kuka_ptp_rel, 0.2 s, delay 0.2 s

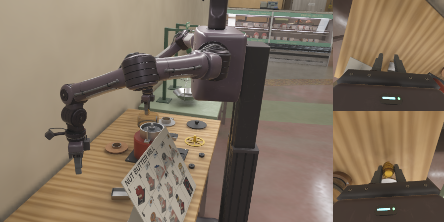R joints 79 73 -122 73 -48 8 -76, 395 -548 61, 0 0 -100, -17 -99 0, 32. L joints 95 45 -119 78 -66 8 -41, 543 316 174, 0 0 -100, 25 -97 0, 30. Torso joints 821. Base. Camera 186 1230 780, 4 -93 -37, -100 -6 3

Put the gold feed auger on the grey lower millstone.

R: PTP_REL {A1 2.68, A2 3.62, A3 3.79, A4 11.17, A5 -6.54, A6 -4.85, A7 13.51}
R: GRIP(0.0)
L: PTP_REL {A1 -0.03, A2 -0.14, A3 0.00, A4 -0.14, A5 -0.02, A6 0.04, A7 0.01}
